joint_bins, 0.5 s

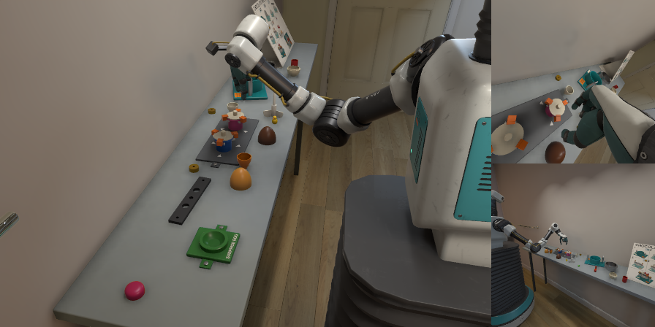R joints 37 34 99 -1 -111 45, 491 -503 956, -6 -4 -100, 50 -87 0, 28, tips 15 17 125, 15 77 126, 7 44 74, -10 40 66, -21 39 60. Torso joints 279. Base. Camera 227 546 1403, 19 -82 -55, -97 -23 0

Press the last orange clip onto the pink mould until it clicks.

done
